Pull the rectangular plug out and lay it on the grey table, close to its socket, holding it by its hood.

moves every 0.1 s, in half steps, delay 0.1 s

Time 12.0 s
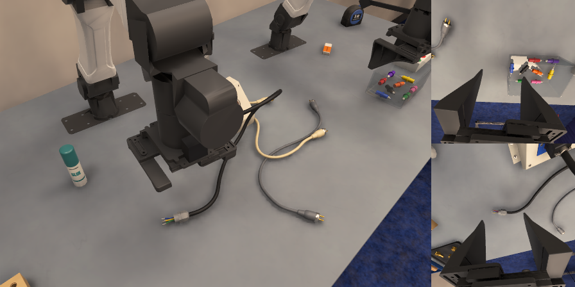C545 R482603335498600504580499560075 L602605420499600501581501558075

hold
R499498506498500499500
R498498517495498497495
R496494536490498492500
R495488559482496486496
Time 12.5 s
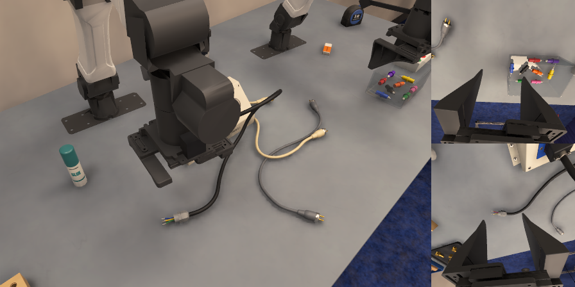C545 R481603338501600501580499560070 L602605420499600501581501558075

R496484579477494481500
R498486589475492479495
R503490594475492479500
R510494596475492479495
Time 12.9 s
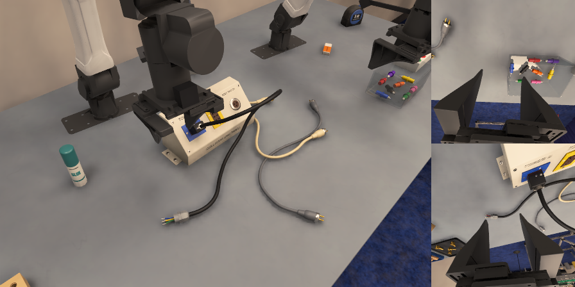C545 R481601352513598486577499564061 L602605420499600501581501558075

R517500590475494479500
R525508580475494481500
R524510560480496486500
R518508541488498491500
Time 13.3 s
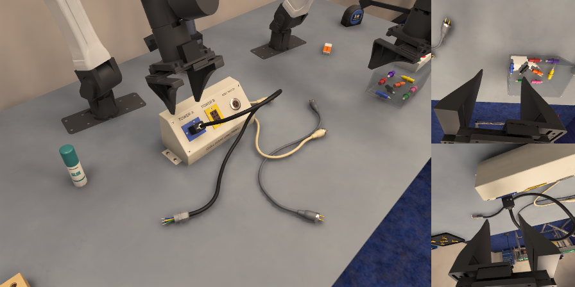C545 R486601369528592471573499569056 L602605420499600501581501558075

R510504524492500494500
R503500512495500497497
R499500502498500499497
hold
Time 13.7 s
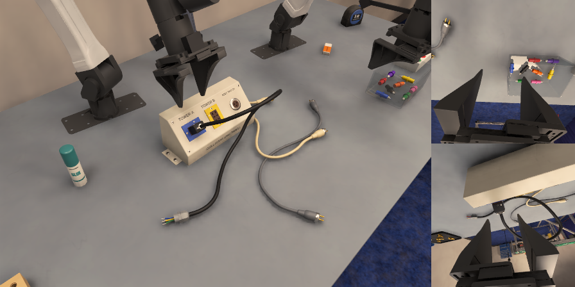C545 R488602373532589468572499569053 L602605420499600501581501558075

hold
hold
R501512494496498501500
R501524487492498500493
R502540483489494498500
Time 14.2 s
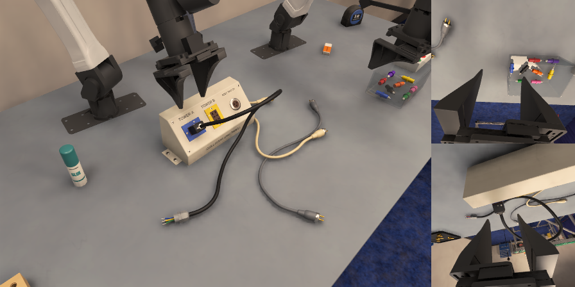C545 R488603372532589467572500570046 L602605420499600501581501558075

R503548477487494497500
R505544478489494496500
R508536480493498497496
R510528483
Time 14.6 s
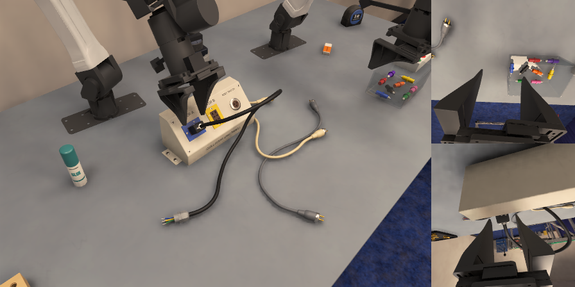C545 R489611369535586462569504572042 L602605420499600501581501558075

R509526486
R503518493
R499510496
hold
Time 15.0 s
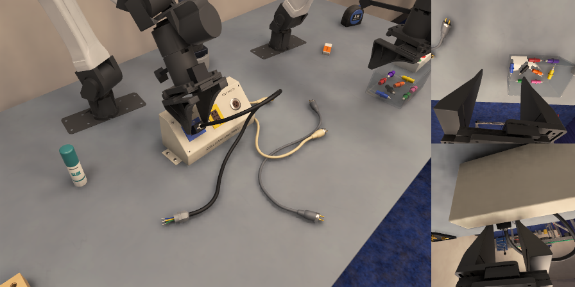C545 R491615366535585461569504572042 L602605420499600501581501558075

R500504500500500500460
R500504500500498500460
R500502498500500500464
hold
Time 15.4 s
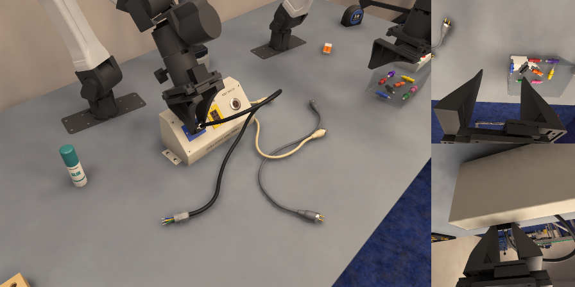C545 R491615366536585461569504572025 L602605420499600501581501558075

hold
R498502499
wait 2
R515484486495504489500
R531464474493510477500
R549446462488514466500
R564430450481518455500
R580410440477520446500
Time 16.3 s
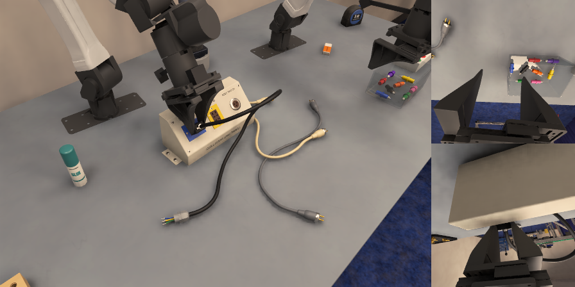C545 R491615366536585461571502570025 L602605420499600501581501558075

R596392428470522435500
R612374416466526426500
R624358407460526419500
R628356404444502435500
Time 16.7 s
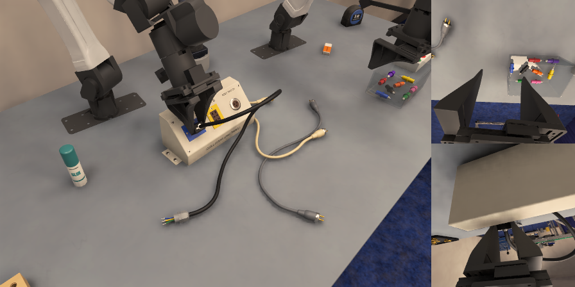C545 R491615366537584461573500569025 L602605420499600501581501558075

R628356404432484446500
R625356403449510430500
R623356403471540410500
R623356403456520424500
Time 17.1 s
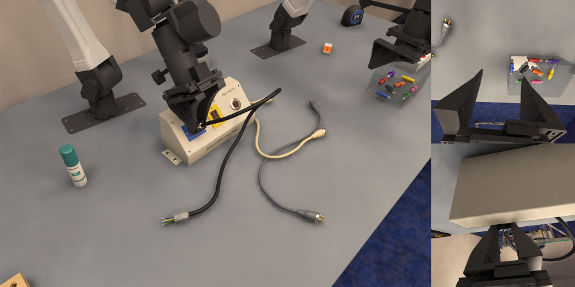C545 R492615366538584460569503572025 L602605420499600501581501558075

R626356405434488446500
R626356405447508432500
R621356404471540412500
R622356406457520424500
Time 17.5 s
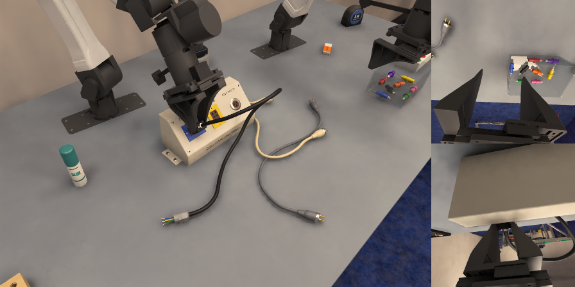C545 R492614366538583460566506574025 L602605420499600501581501558075

R624358405436486445500
R624358405447506432500
R620358406471540412500
R620358406458520426500
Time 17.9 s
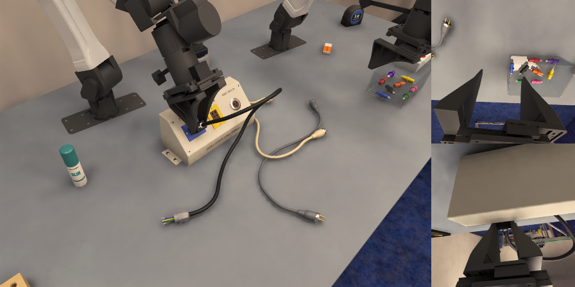C545 R492614365538583459569503572025 L602605420499600501581501558075

R623360410435484450500
R622360408448506436500
R615368411476542413500
R567412445488530441500
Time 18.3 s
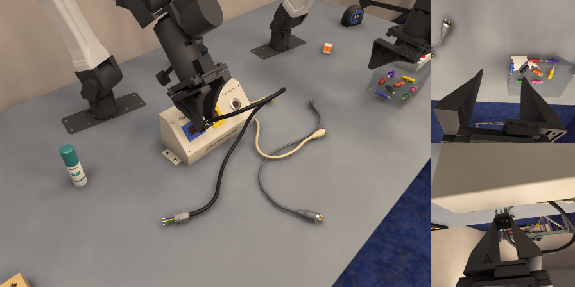C545 R502605359551571450571499571025 L602605420499600501581501558075

R532450470479502482500
R518470479477492499500
hold
hold
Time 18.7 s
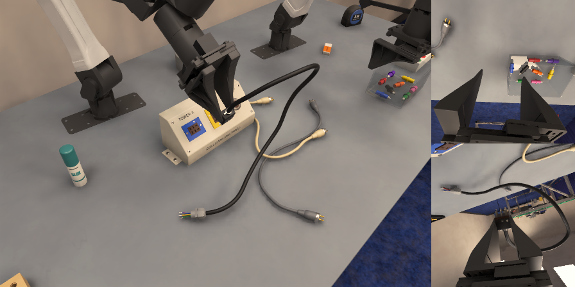C545 R506598355556561444573496568025 L602605420499600501581501558075

hold
hold
hold
hold
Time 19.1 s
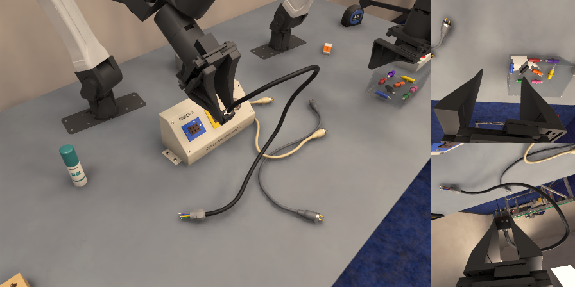C545 R506599355556561444573496569025 L602605420499600501581501558075

hold
hold
hold
hold
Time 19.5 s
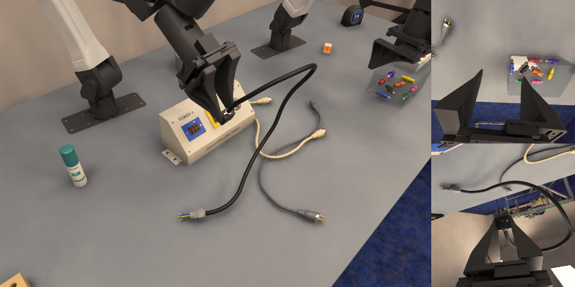C545 R506599355556561444573496569025 L602605420499600501581501558075

hold
hold
hold
R510486491498500499500
R511490493503500503500
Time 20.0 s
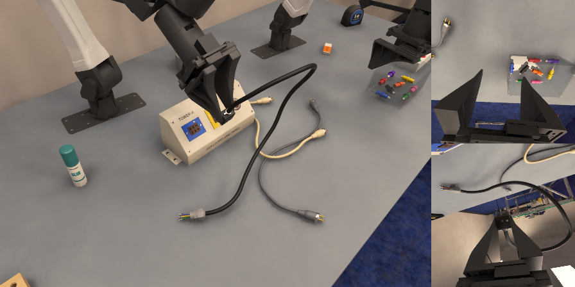C545 R506599355556561444573496569025 L602605420499600501581501558075

R512498497513498513500
R510504500519498520500
R510508500522496524500
R509510502524496525500
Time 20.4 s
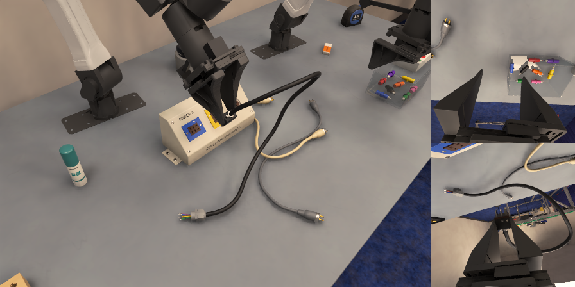C545 R506600355549572451572499569025 L602605420499600501581501558075

R508512500527496527500
R506514499525496527500
R504516501525496527500
R505518503525496527500
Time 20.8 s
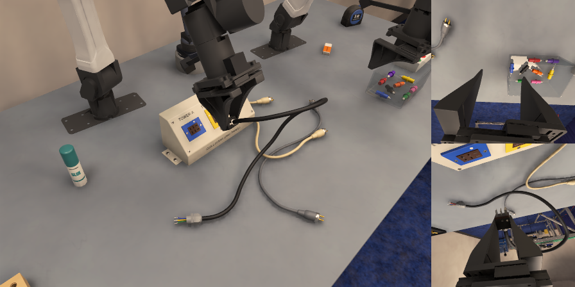C545 R506604356534588466570500571025 L602605420499600501581501558075

R505522503527496527500
R505526503527496527500
R503538503525496527500
R503554505525496527500
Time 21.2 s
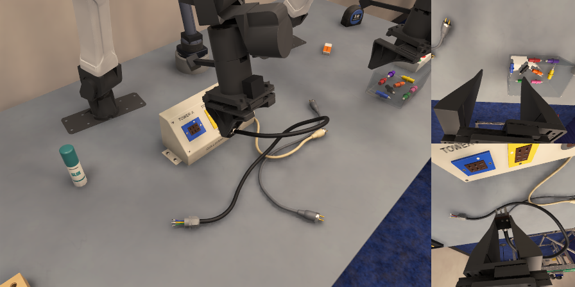C545 R506608357516597484568501573025 L602605420499600501581501558075

R501572504519496520500
R500584500513498513500
R498578499
R500564502505500505500
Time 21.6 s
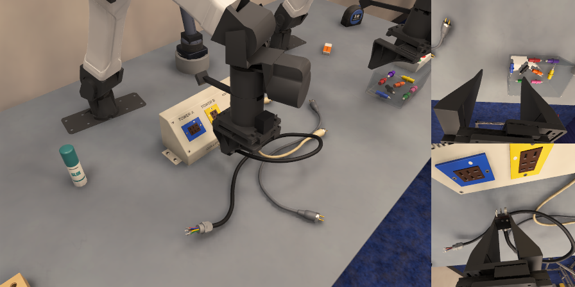C545 R507621358502600497566501575025 L602605420499600501581501558075

R506544509508500508500
R510530516513500513500
R515526519514500515500
R518530523516500515500
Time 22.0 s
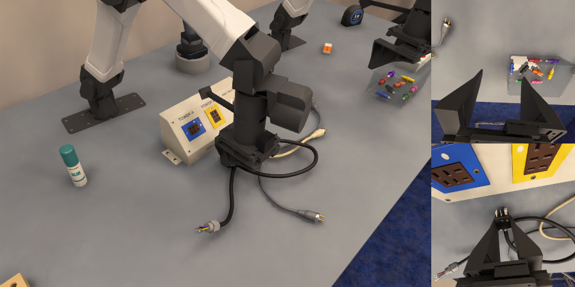C545 R507628358497600501566501575025 L602605420499600501581501558075

R520532522
hold
hold
hold
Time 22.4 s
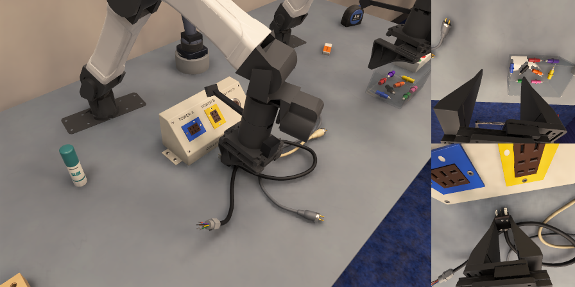C545 R507629361488599507565503576025 L602605420499600501581501558075

R512518506503502495510
R507510504503502495517
R507506504
R513502503503500493500
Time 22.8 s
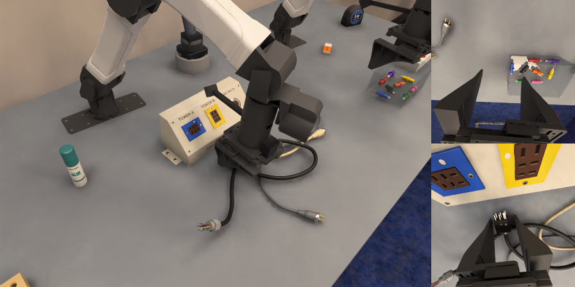C545 R506629361487599507566503575042 L602605420499600501581501558075

R515496503
R515484501
R514466499498500492500
R510446498
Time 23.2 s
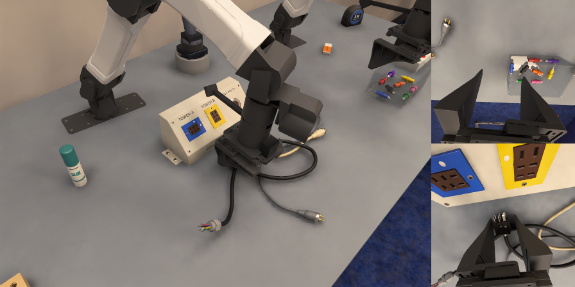C545 R507628361488599508565502576042 L602605420499600501581501558075

R499428502498502492500
R488420511498500492500
R481422517498500492500
R483432516499500494500
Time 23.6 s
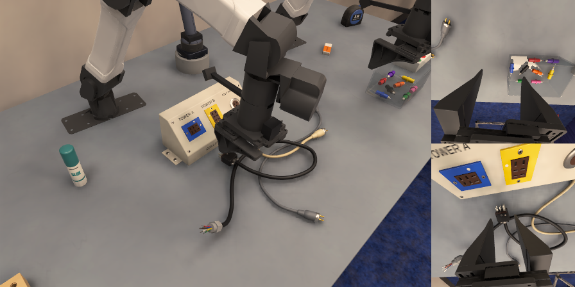C545 R505615361491599505566502575042 L602605420499600501581501558075

R488448511499500496500
R491466506
R495480505
hold
